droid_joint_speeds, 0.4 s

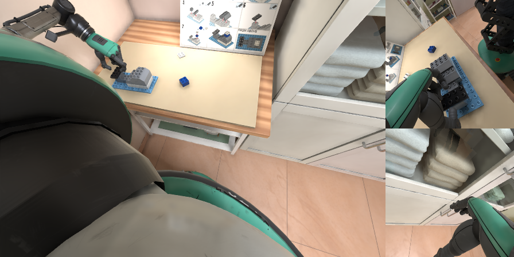R joints 97 80 -97 111 -121 58 -129, 527 -359 115, -1 0 -100, 99 -17 -1, 96, tips 15 -12 123, 21 106 124, 4 106 125, -13 107 122, -28 104 102. L joints -32 82 32 62 121 -93 -102, 311 608 63, -11 0 -99, -36 93 4, 26, tips 16 -18 107, 17 -74 108, 6 -44 66, -10 -42 58, -22 -40 52. Torso joints 236. Base. Camera 112 39 466, 32 30 -90, 56 -82 -8

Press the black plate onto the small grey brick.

[0.00, 0.00, 0.00, -0.01, 0.00, 0.00, 0.00, 0.00, 0.000, 0.000, 0.000, 0.000, 0.000, 0.000, 0.000, 0.000, 0.000, 0.000, 0.000, 0.000, 0.000, 0.000, 0.000, -0.01, -0.18, 0.23, -0.10, -0.09, -0.04, -0.26, 0.70, 0.000, 0.000, 0.000, 0.000, 0.000, 0.000, 0.000, 0.000, 0.011, 0.000, 0.001, 0.006, 0.002, 0.003, 0.010, 0.001, 0.000, 0.000, 0.000]
